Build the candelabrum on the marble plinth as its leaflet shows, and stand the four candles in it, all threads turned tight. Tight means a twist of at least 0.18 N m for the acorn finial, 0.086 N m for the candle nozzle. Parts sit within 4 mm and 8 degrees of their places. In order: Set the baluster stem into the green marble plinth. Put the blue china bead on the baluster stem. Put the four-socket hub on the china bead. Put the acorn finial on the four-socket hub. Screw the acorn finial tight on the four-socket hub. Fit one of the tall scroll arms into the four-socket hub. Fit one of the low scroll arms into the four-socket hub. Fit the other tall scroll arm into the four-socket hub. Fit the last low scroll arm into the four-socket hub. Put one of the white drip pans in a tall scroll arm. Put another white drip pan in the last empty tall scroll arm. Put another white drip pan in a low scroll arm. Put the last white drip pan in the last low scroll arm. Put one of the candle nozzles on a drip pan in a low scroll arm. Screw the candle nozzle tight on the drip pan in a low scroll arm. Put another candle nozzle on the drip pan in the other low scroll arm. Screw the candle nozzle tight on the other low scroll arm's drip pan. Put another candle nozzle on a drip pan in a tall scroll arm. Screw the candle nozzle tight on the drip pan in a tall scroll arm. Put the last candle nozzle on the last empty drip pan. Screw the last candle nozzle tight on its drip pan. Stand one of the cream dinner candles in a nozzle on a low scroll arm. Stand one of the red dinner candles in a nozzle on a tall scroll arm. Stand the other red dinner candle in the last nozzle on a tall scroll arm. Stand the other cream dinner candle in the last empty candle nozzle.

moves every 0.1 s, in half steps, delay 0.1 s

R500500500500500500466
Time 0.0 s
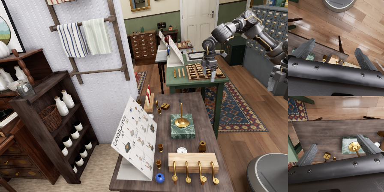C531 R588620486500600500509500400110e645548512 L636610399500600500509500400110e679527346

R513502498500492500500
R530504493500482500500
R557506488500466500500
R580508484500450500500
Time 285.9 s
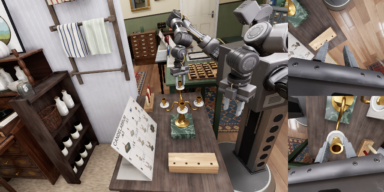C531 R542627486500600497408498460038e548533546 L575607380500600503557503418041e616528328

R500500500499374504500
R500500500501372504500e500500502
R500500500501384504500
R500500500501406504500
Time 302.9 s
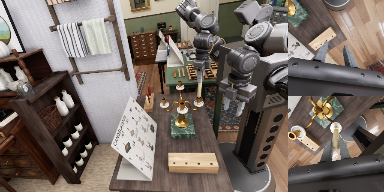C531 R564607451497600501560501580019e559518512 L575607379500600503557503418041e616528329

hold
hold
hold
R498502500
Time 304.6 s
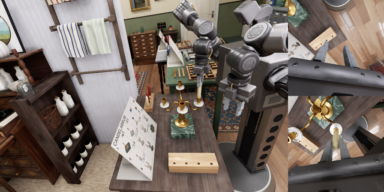C531 R564613451497600501560501580019e555521511 L575607380500600503557503418041e616528328

hold
R500500500
R500490500
R500472500
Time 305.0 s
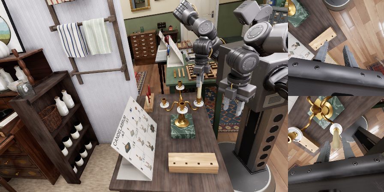C531 R564612451497600501560501580032e555521511 L575607380500600503557503418041e616528328

R502446500
R504424501
R496422509500504500508e545466531
R480438531500514500500
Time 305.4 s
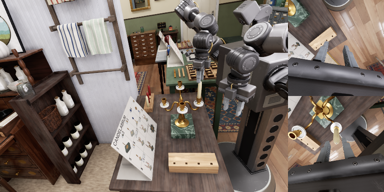C531 R564603451497600501560501580032e560517514 L575607380500600503557503418041e616528328

R461474556500524500500
R442512581500532500500
R431542597498538500500
R428552603498540500500e466538587
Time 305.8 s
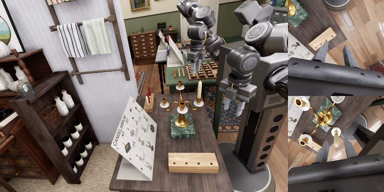C531 R557596461497600501570501571040e562516525 L575607379500600503557503418041e616528328

R428552601500540500500e472538584
R431548599500540500500e479540580
R431548599500542500500
R428550601500542500500
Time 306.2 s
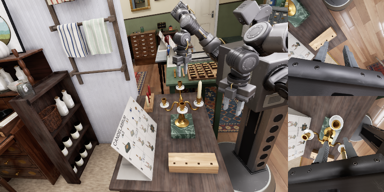C531 R545605478498600500586502552040e556524543 L575607380500600503557503418041e616528328

R426550602500540500500
R428550601500540500500e492548568
R429548599500540502500e495546562
R429548599502542502500e496546556
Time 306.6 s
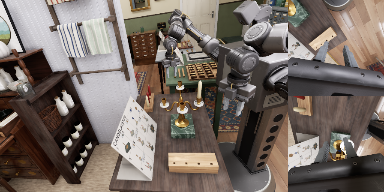C531 R529617501499600500597501522040e552534558 L575607380500600503557503418041e616528328

R426548600502542500500e494548552
R426550602500542500500e496548546
R424550602500540500500
R426550600500540502500
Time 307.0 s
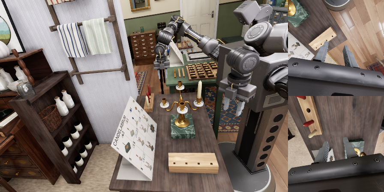C531 R514627521500600500600500494040e551544569 L575607380500600503557503418041e616528328

R426550600502540502500
R426548600502542502500
R427548598502542500500e485536505
R427546596500540500500e480534498
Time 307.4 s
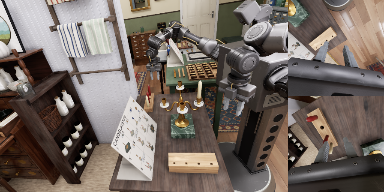C531 R500637541500600500594500466040e549554575 L575607380500600503557503418041e616528328

R433546587500534502500e477534494
R444546573502530502500e477538494
R460544550502520502500e478544496
R478540522502510502500e484540501
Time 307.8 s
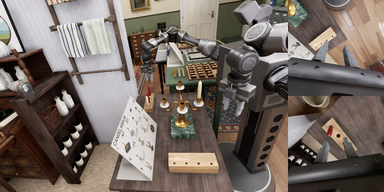C531 R489645557501600499584499446040e545561574 L575607380500600503557503418041e616528328

R491530504
R498514498
hold
hold
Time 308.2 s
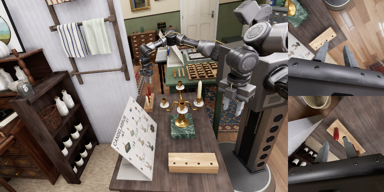C531 R485653562500600500580500440040e543567574 L575607380500600503557503418041e616528328

hold
R498514500
R498526498
R498538498
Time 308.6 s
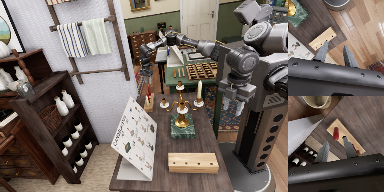C531 R485654561500600500580501440040e543567574 L575607380500600503557503418041e616528328

R500544500e495536507
R500550500
R500552500
R500544500
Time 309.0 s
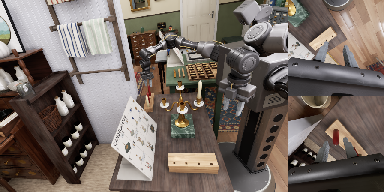C531 R485662561500600500580500440040e541573575 L575607380500600503557503418041e616528328

R500536500500500500469
R500522500
hold
hold
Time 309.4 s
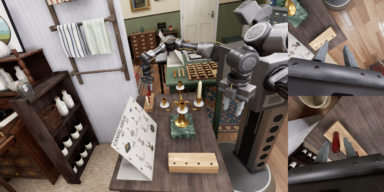C531 R484670561500600500580500440039e540578575 L575607380500600503557503418041e616528328

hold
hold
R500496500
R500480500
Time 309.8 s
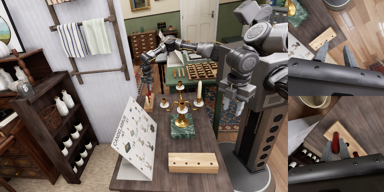C531 R485670561500600500580500440019e540578575 L575607380500600503557503418041e616528328

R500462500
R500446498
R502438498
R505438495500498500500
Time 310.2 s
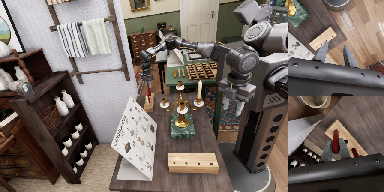C531 R485662561500600500580500440020e541575575 L575607380500600503557503418041e616528329

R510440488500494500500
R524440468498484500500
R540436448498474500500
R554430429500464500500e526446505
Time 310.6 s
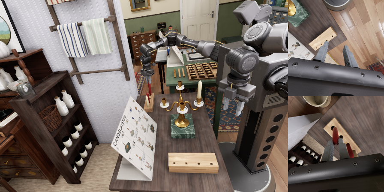C531 R488650557499600499584500446016e544568576 L575607380500600503557503418041e616528329

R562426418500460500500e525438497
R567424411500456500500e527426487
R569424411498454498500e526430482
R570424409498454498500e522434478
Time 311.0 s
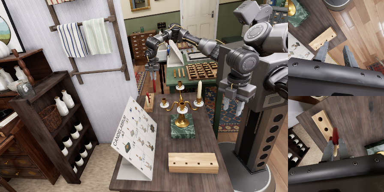C531 R500636541499600500596501472016e549557577 L575607380500600503557503418041e616528329

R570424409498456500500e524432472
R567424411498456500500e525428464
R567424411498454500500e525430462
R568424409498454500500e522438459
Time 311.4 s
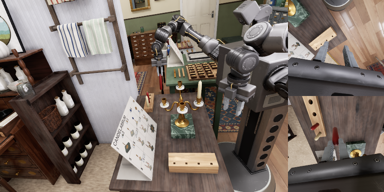C531 R512622526499600499600501498016e554543571 L575607380500600503557503418041e616528329

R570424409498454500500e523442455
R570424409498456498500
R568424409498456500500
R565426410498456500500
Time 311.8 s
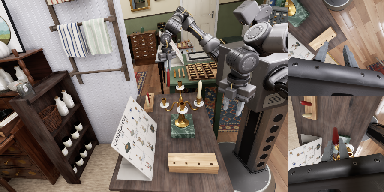C531 R527605506499600498595501533016e559531563 L575607380500600503557503418041e616528329

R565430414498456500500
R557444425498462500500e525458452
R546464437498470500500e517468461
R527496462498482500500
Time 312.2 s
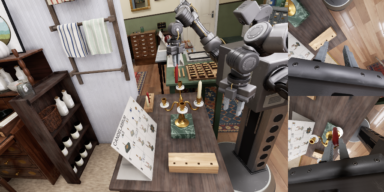C531 R539593490499600497582502557016e564521553 L575607380500600503557503418041e616528329

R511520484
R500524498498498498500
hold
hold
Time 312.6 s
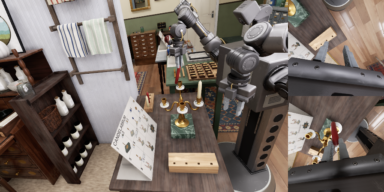C531 R542595487500600497579502562016e563520551 L575607380500600503557503418041e616528328

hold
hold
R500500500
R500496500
